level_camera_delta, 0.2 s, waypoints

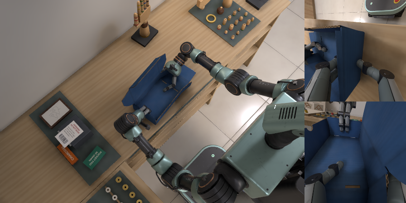R 29 1380 643, -62 43 -65, -77 -18 61, 58, tips 0 -36 145, 12 40 146, -12 38 147. L -48 1369 472, 34 83 45, -51 56 -65, 12, tips 0 12 142, 12 -18 145, -12 -18 145. Base. Camera 1402, -1 93 37, 100 1 0

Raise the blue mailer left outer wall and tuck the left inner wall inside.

R502516498501500500502t500496501i500498500m500500500 L500507502499500499488t500491497i500516494m500516495
